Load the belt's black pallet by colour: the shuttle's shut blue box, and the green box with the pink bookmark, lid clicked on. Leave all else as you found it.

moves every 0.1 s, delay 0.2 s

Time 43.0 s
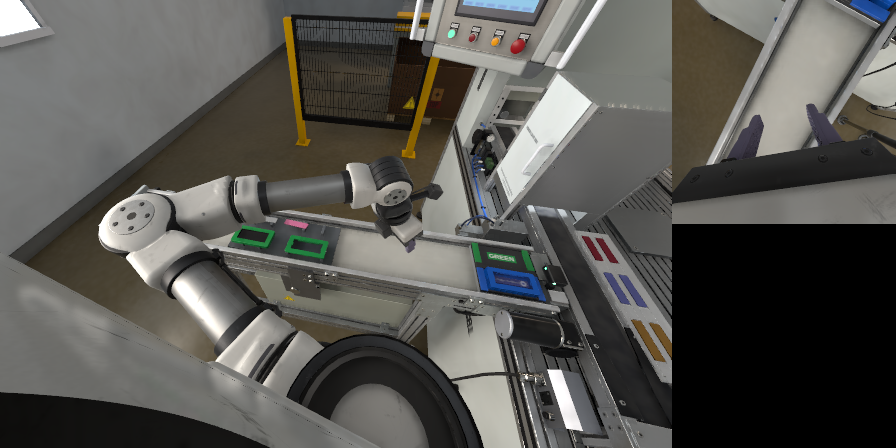C550 R540618337531593518553499415061e436565302 E522550

R479498511500480501500
R479499510500480501500
R479499510499480501500
R479499510499480501500
R479499510499481501500
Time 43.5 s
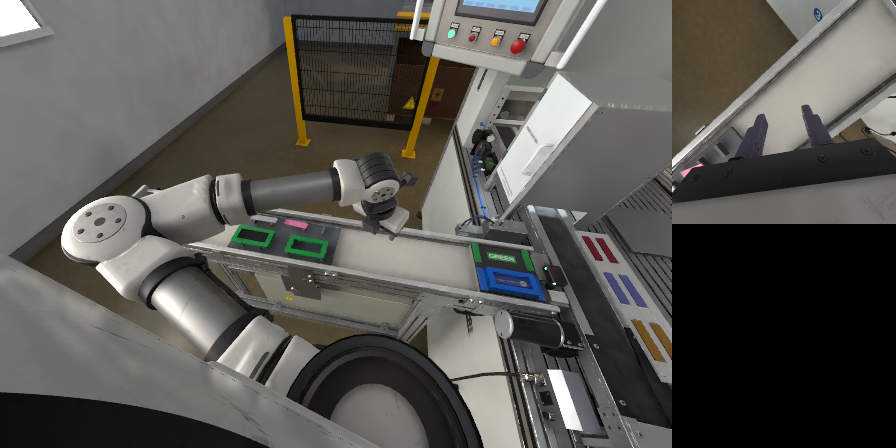C550 R530617343521594527579500439041e433561296 E522550

R479500509500481501500
R478500509500480500500
R478500509500480500500
R478501509500480500500
R479501508500480500500
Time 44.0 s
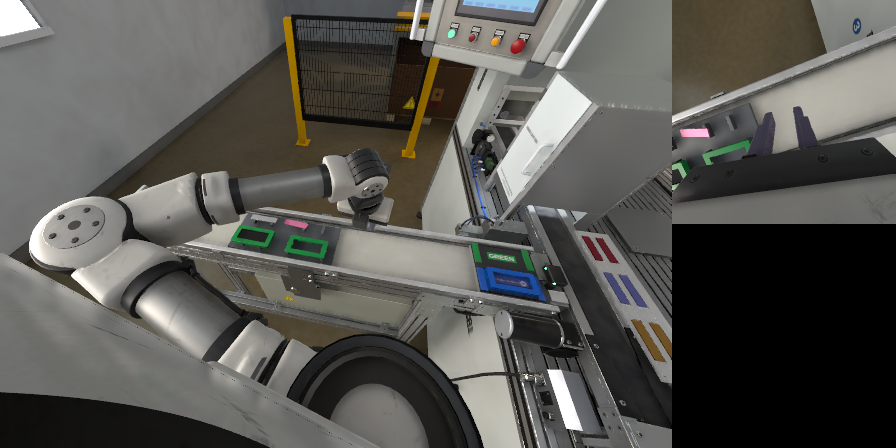C550 R519617348510594531595499470027e431557292 E522550

R479501508500480500500
R479501508500480500500
R478502507500480500500
R478503507500480500500
R478503507500480501500
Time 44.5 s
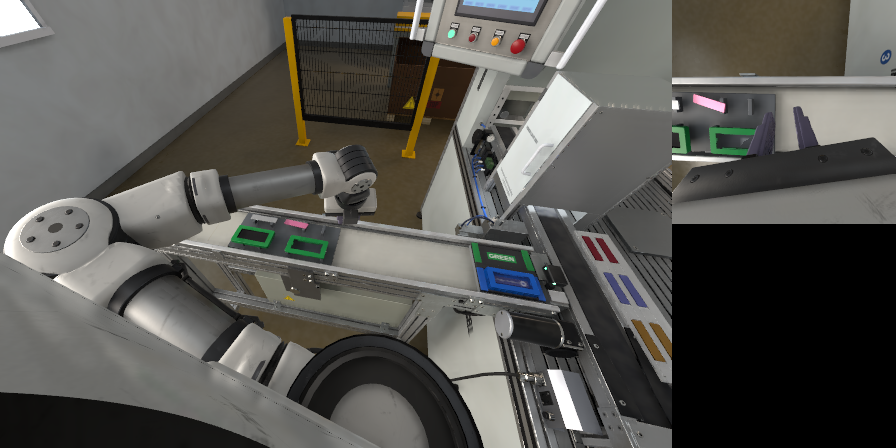C550 R509617352500595533600499502027e430555289 E522550

R478503506500480501500
R478503506500480500500
R478504505500480499500
R478504506500480499500
R479504505500481499500
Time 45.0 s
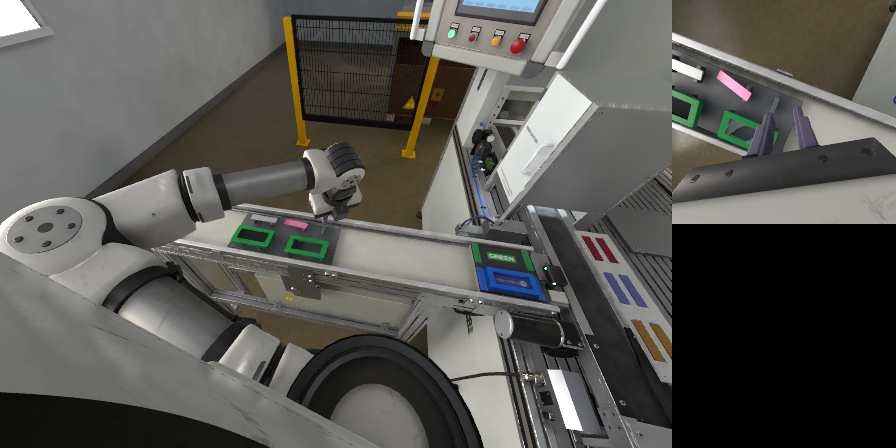C550 R496619355488595530591499540027e429553287 E522550

R479504505500481499500
R478505504500480499500e498504498
R478505505500480498500e498505498
R479505505500480498500e497507498
R479505504500480498500e498504498
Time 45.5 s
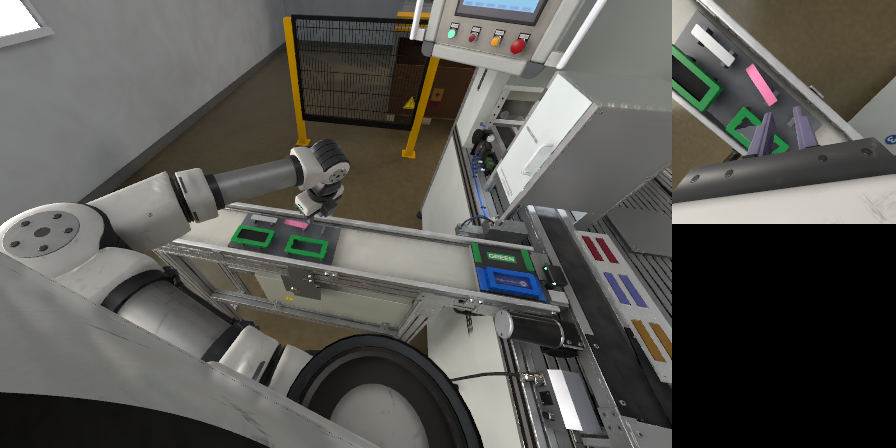C550 R486621358481595525574498567027e428554286 E522550

R481506503500482498500
R482505503500484498500
R487503503500488499500
R491502502500492499500
R496501501500496500500
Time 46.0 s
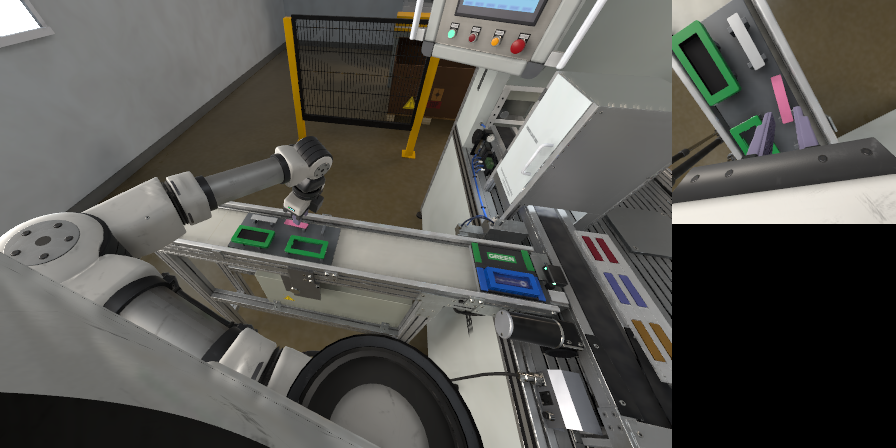C550 R475624360477596517546495589027e427556284 E522550

hold
hold
hold
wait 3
R499506502
R497512503
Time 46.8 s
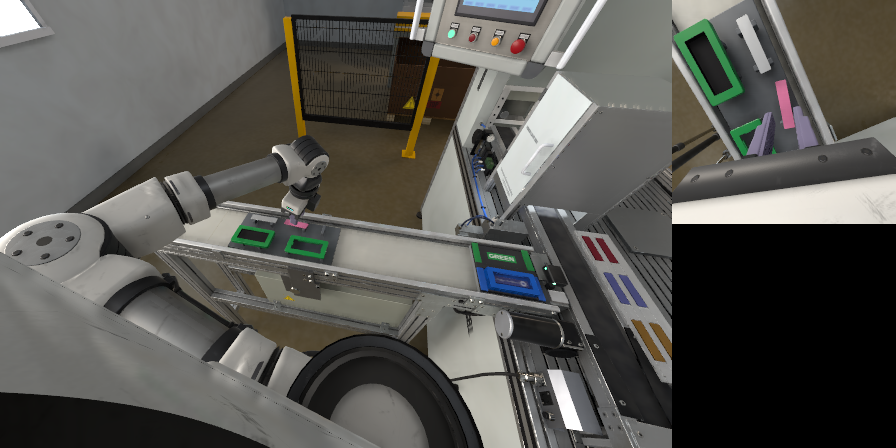C550 R474624360477596516541495591027e427557284 E522550

R496516503
R496514503500501500500
R497512503
R498510502
hold
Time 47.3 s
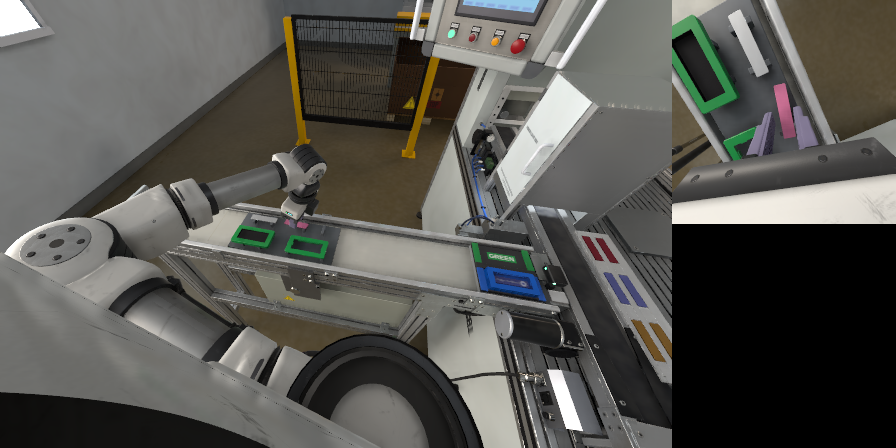C550 R472630362477596516542496591027e427559285 E522550

hold
R500500500
R500500500500500500473
hold
hold
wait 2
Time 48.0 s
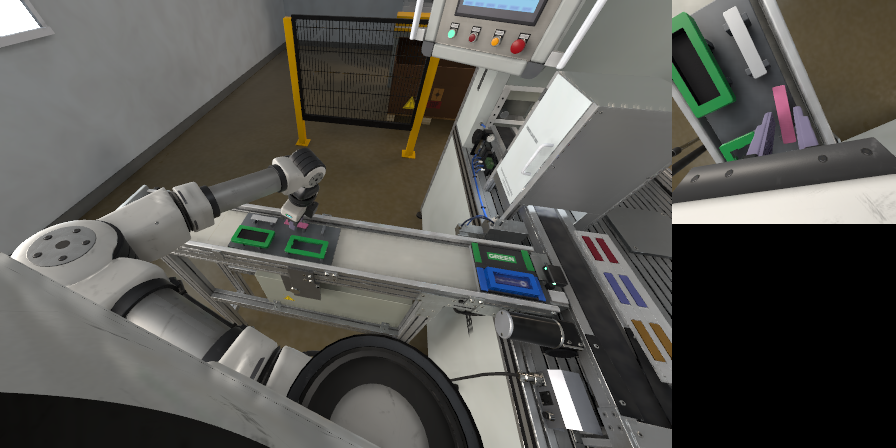C550 R472632362477596516542495591027e427561286 E522550

hold
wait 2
R500491500
R498483499
R488477494500497501500
R475479489500494502500
